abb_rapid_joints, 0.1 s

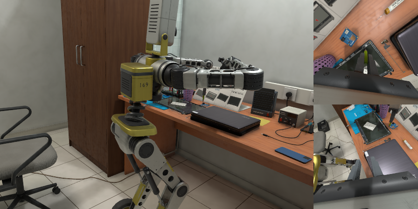R joints 98 54 -90 118 -60 54 -32, 379 -54 997, 0 71 -71, 100 0 0, 30. L joints 88 29 -90 55 -92 89 168, 584 240 862, -1 2 -100, -63 -78 -1, 10. Torso joints 341. Base. Camera -632 -1185 1320, 48 83 -29, 87 -49 4
T_ROB_R: MoveAbsJ [98.4,54.2,-89.6,118.5,-59.9,54.2,-32.2], vmax, fine, tool0;
T_ROB_R: g_MoveTo 29.9;
T_ROB_L: MoveAbsJ [87.6,28.5,-90.2,55.2,-91.9,88.8,168.1], vmax, fine, tool0;
T_ROB_L: g_MoveTo 10.2;
Set_torso [340.7];
Set_base [0.0,0.0,0.0];

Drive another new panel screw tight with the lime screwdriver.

T_ROB_L: MoveAbsJ [87.3,28.5,-90.3,55.3,-92.0,88.5,168.1], vmax, fine, tool0;
T_ROB_L: g_MoveTo 0.2;
